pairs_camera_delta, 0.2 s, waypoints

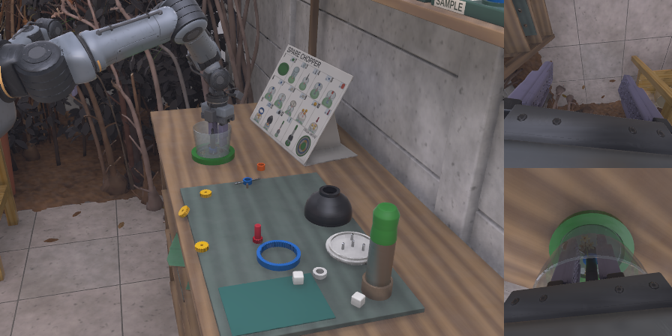R -106 -86 1681, 0 90 44, 81 26 -52, 26. L -656 -260 1808, 0 89 45, -100 -1 2, 94. Base. Camera 716, 0 -89 -45

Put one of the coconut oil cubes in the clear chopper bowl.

R: position x=+0 y=-5 z=-2 | base forward=+0 left=+0 turn_left=+0.0
